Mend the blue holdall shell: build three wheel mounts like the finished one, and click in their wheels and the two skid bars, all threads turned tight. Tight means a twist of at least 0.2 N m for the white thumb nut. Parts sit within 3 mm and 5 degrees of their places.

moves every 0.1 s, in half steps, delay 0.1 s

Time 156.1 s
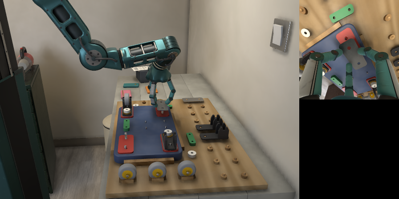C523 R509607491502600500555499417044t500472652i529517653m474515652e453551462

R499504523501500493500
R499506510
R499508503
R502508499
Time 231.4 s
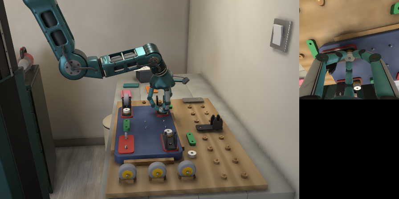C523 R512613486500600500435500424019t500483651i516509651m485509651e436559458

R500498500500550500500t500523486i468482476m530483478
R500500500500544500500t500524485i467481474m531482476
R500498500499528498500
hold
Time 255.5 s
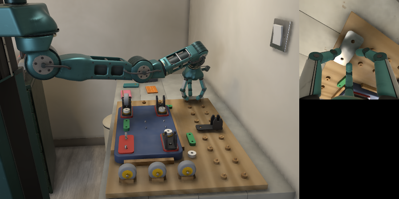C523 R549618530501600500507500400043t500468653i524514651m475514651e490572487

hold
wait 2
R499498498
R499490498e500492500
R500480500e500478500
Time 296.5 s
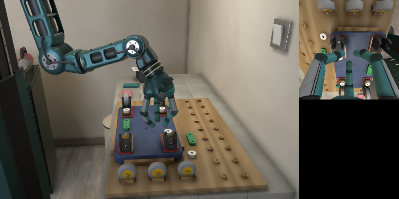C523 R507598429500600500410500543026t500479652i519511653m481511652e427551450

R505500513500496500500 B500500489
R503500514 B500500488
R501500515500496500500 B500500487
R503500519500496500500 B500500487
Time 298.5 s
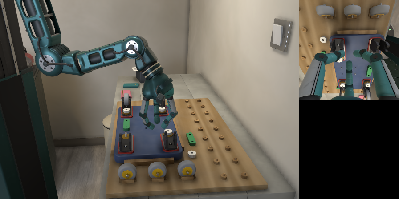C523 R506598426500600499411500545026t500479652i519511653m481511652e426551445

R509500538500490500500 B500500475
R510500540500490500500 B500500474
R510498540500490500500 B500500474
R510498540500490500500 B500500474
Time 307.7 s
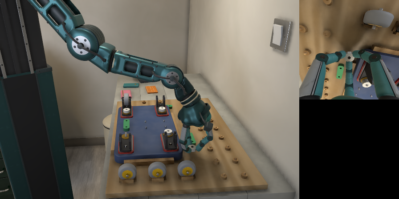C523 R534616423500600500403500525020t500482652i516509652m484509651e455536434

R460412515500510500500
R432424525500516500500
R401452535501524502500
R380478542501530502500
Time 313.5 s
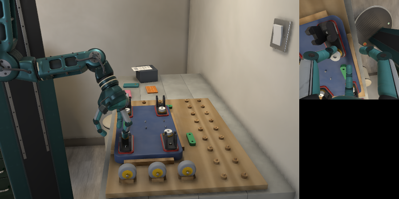C523 R470611440500600500424500565063t500457653i533519653m467519653e393551435

R494500535t500508499
R509500538t500508499
R525500534
R535500522500498500500
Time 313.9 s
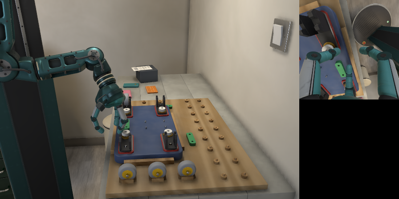C523 R468612446500600500424500565056t500467652i533519653m467519653e393551434

R535500506t500497501
R532500492t500495501
R523500479t500493501
R513500470t500492501
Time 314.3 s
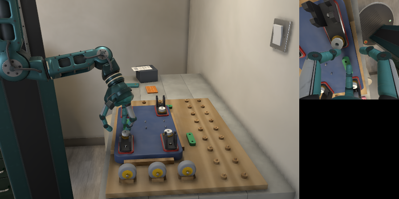C523 R475612447500600500424500565056t500468651i533519653m467519653e399552436

R502500465t500492501
R490502465t500493501
R479502470t500496501
R472500478
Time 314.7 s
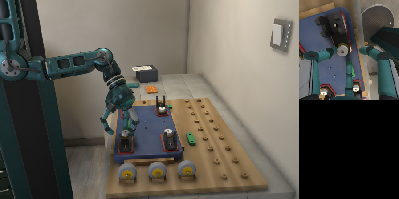C523 R476612442500600500423500564062t500458653i533519653m467519653e398552437

R467500490t500502500
R471500505t500504500
R476502518t500505499
R480502527t500507499
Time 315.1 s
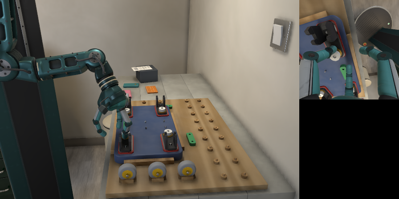C523 R470612440500600499424501565064t500455654i533519653m467519653e393551435

R494500535t500508498
R509498538t500508499
R526498536t500506499
R537498526
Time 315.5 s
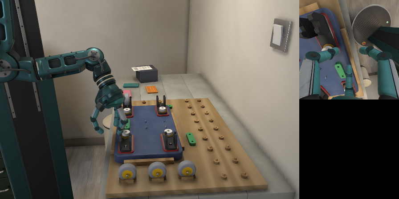C523 R468612445500600499424500565057t500466652i533519653m467519653e393551434

R539500509t500497501
R535502493t500494501
R525502480t500492502
R515500469t500490502
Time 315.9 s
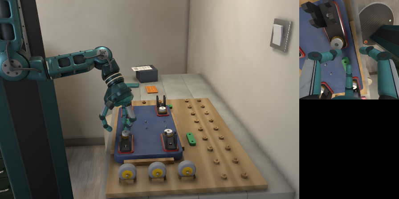C523 R475612448500600500424500565054t500470651i533519653m467519653e399552436

R503500464t500489502
R491502462t500489502
R477502467t500494501
R472500478
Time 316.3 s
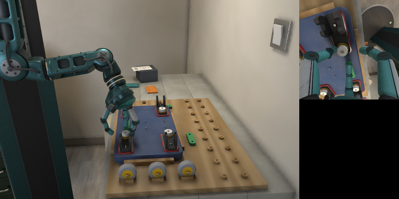C523 R475612441500600500423500564063t500457653i533519653m467519653e398552437

R471500493t500501500
R472500506t500504500
R476500518t500506499
R482500526t500507499
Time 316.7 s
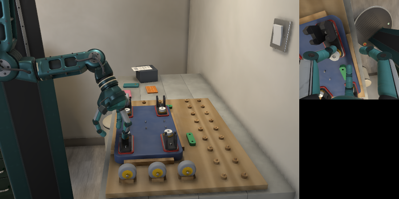C523 R469612440500600499424501565064t500455654i533519653m467519653e393551435

R496500534t500509498
R509500538t500509498
R526500536
R534500525
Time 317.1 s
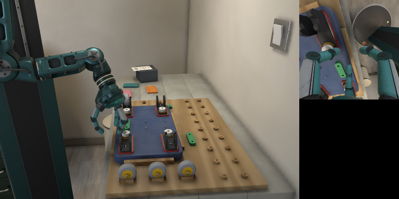C523 R468612446500600499424501565057t500466651i533519653m467519653e393551434

R535500506t500498501
R531500490t500496501
R523500479t500496501
R513500470t500493502
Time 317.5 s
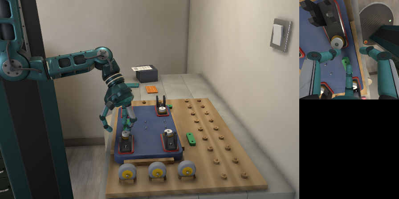C523 R475612447500600500424500565056t500468651i533519653m467519653e399552436

R503500467t500492502
R491502466t500492502
R487502475
hold
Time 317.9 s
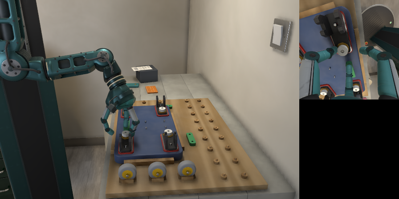C523 R476612442500600500423500564062t500458653i533519653m467519653e398552437

Rt500502500
Rt500503499
Rt500504499
hold
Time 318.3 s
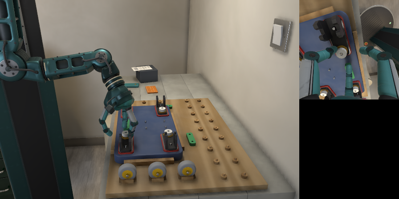C523 R475612441500600500424500565063t500457653i533519653m467519653e398552437

R494500497t500505499
R484500491t500506499
R475500491
R470500498t500507499
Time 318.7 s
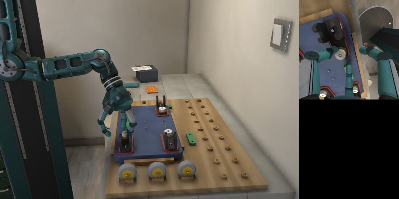C523 R474612440500600500424500565062t500458653i533519653m467519653e396552436

R469502510t500507498
R474500523t500508498
R486500533t500508498
R501500536t500505499
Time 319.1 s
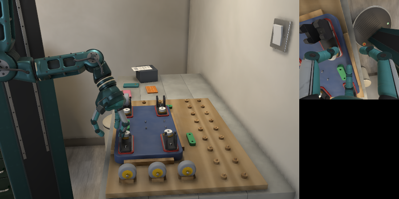C523 R468612442500600499424500565059t500463652i533519653m467519653e392551435

R518500533
R527500524t500499501
R532500512t500497501
R533500498t500495502
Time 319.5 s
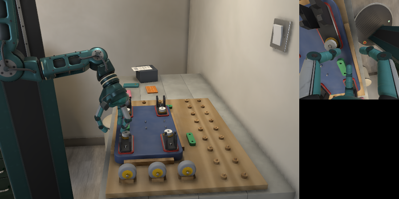C523 R471612448500600499424501565056t500467651i533519653m467519653e395551435

R526500486t500494502
R520500473t500492502
R510502467t500491502
R496502463t500491501
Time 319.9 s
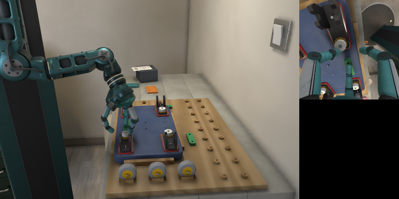C523 R476612446501600500423500564057t500465652i533519653m467519653e399552437

R482502467
R475500475
R471500488
R470500500t500502500
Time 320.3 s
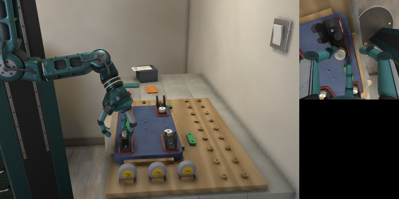C523 R473612440500600500424500565063t500457653i533519653m467519653e396552436

R472502511t500504500
R479500520t500506499
R487500530t500508499
R499500537t500509498
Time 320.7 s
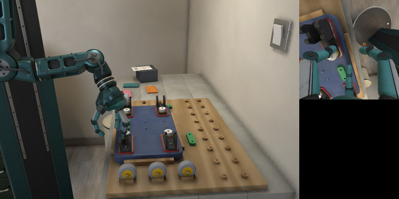C523 R468612441500600499424501565064t500455653i533519653m467519653e392551435

R516500539t500509499
R531500533t500504499
R539500518
R538500500t500496501
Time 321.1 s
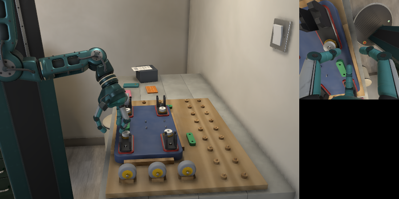C523 R470612448500600499424501565055t500468651i533519653m467519653e395551435

R533500485t500494502
R522500474t500491502
R509502466t500488503
R495502462t500488503
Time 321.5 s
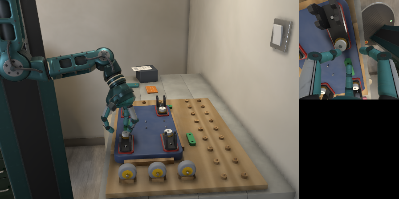C523 R476612446500600500423500564056t500468651i533519653m467519653e399552437

R489502467t500490502
R490500482
Rt500500499
Rt500504499
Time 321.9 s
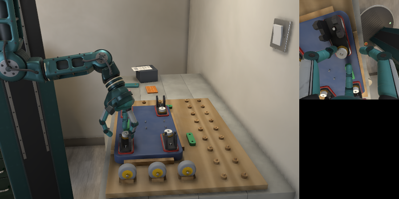C523 R475612441500600500424500565063t500456653i533519653m467519653e398552437

Rt500505499
hold
R500500500t500505500
R490500494
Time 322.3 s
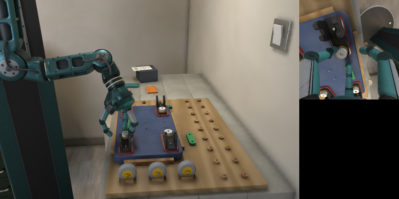C523 R475612441500600500424500565062t500459653i533519653m467519653e398552437

R479500491t500505499
R470502496
R468502504t500506499
R470502516
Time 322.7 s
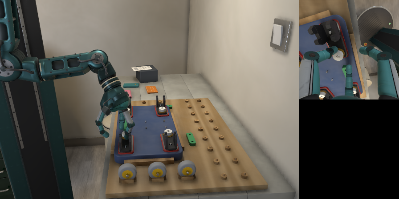C523 R472612439500600500424501565063t500458653i533519653m467519653e394551436

R477500528t500509498
R490500537t500509498
R508500541t500508498
R524500532t500502500
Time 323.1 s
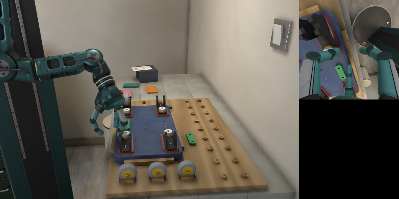C523 R467612444500600499424501565057t500466651i533519653m467519653e392551434

R531502520t500498501
R531500503t500495501
R528500489t500494501
R523500479t500492502
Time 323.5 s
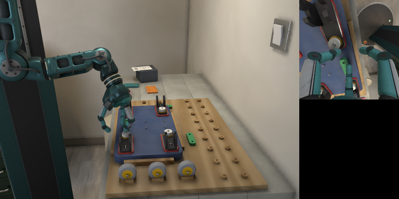C523 R473613448500600500424500565055t500468651i533519653m467519653e398552436

R515500469t500490502
R503500467t500490502
R490502465t500492501
R479502470
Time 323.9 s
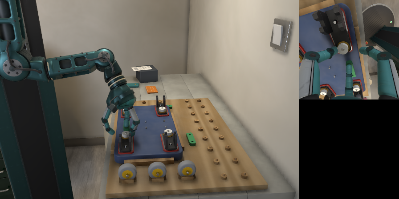C523 R476612443500600500423500564062t500458653i533519653m467519653e399552437

R475500479t500501500
R483498484t500504500
R500500484
R527502488t500503499
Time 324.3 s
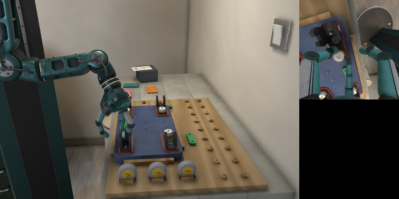C523 R473612438500600500424500565061t500459653i533519653m467519653e395552436

R547502495
R538500500
hold
hold
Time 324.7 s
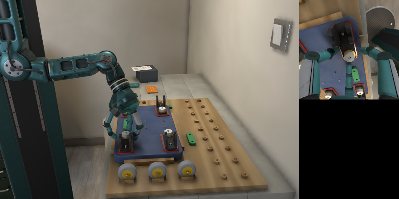C523 R480613437500600500424500565060t500461652i533519653m467519653e401552438

hold
hold
hold
hold
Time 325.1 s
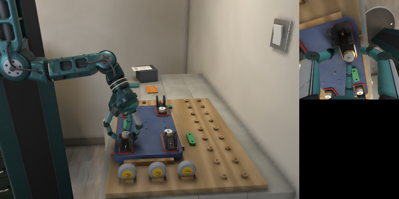C523 R479613437500600500424500565060t500461652i533519653m467519653e401552438

hold
R499500498
hold
hold
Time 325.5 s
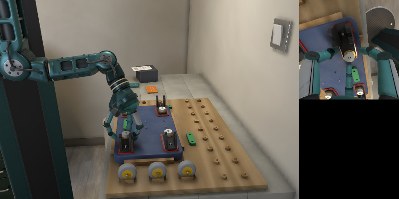C523 R479613437500600500424500565060t500461652i533519653m467519653e401552438

R494500506
R487500509
R483500511
R483500511
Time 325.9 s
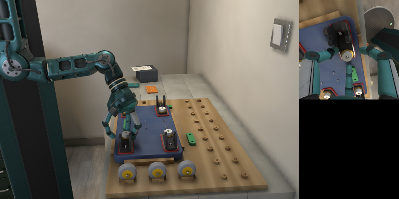C523 R478613438500600500424500565060t500461652i533519653m467519653e400552438

R476500506
R469500501
R466500500
R468500504t500503500
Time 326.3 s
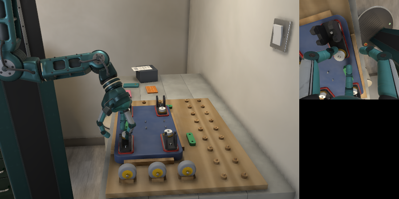C523 R473613439500600500424500565062t500459653i533519653m467519653e395552436

R474500498
R489500492t500505500
R536500487
R577500488t500500499
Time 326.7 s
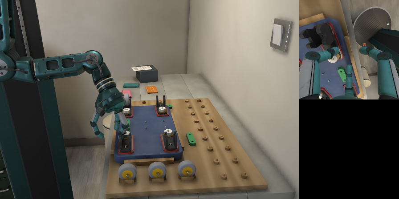C523 R469613438500600500424500565059t500462653i533519653m467519653e391551435

R566500492t500499500
R529500498
R502500499
hold
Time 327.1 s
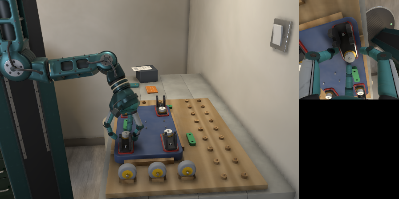C523 R480613437500600500424500565060t500462653i533519653m467519653e401552438

hold
R494500506
R492500511
R490500515
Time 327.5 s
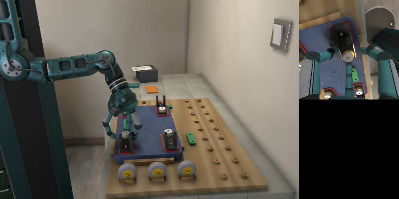C523 R478613438500600500424500565060t500462653i533519653m467519653e400552438

R485500515
R476500506
R468500499
R466500500
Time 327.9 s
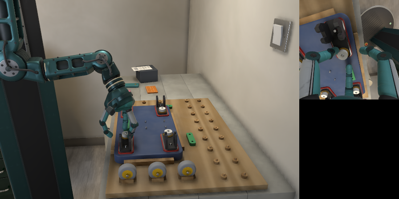C523 R475613440500600500424500565060t500461653i533519653m467519653e398552437

R468500504
R472502499t500505499
R486500491t500507499
R533500489
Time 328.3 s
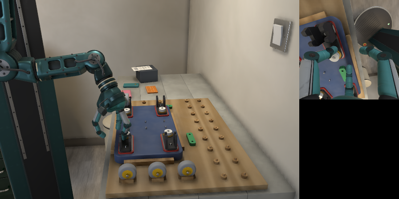C523 R469613439500600500424500565061t500460653i533519653m467519653e392551435

R576500489t500501500
R567500493t500499500
hold
hold
